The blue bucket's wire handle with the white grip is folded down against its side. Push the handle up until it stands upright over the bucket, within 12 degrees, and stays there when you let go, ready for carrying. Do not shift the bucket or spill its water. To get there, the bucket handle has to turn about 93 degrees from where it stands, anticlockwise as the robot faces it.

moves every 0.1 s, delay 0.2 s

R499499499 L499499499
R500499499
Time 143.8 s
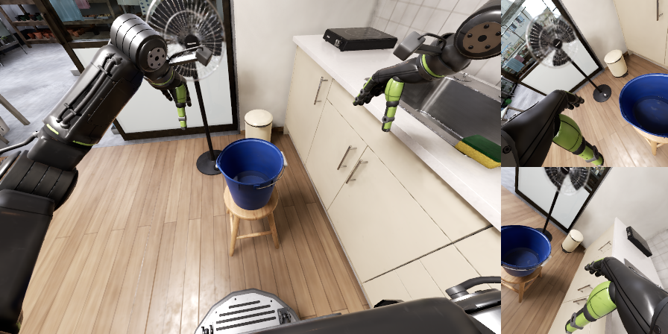C548 R577558354500600500484500599096t515488623i521606624m504606625r487607622l472604602e624512267 L456567370500600500515500401096t515512623i521394624m504394625r487393622l472396602e412557300

R503498499500502501500
R508498498501504502500
R514500497501506504500e507509492
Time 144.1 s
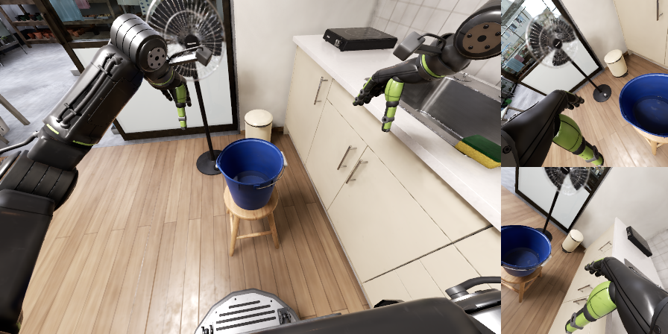C548 R577558354500600500484500599096t515488623i521606624m504606625r487607622l472604602e624512267 L456567370500600500515500401096t515512623i521394624m504394625r487393622l472396602e412557300

R519501497500508506500e508512490
R522502497500510507500e509516489
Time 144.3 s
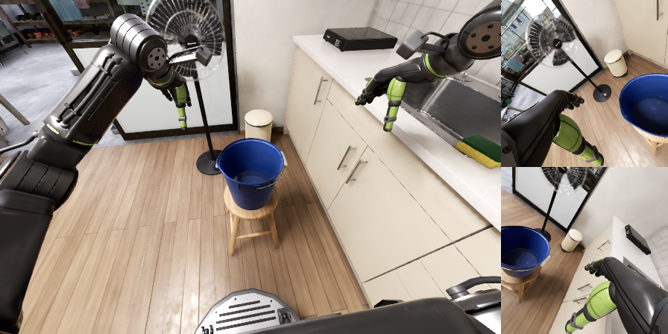C548 R579558354498600500487499599096t515488623i521606624m504606625r487607622l472604602e625514266 L456567370500600500515500401096t515512623i521394624m504394625r487393622l472396602e412557300

R523505497500511509500e511522489
R521508497500512510500e511525490
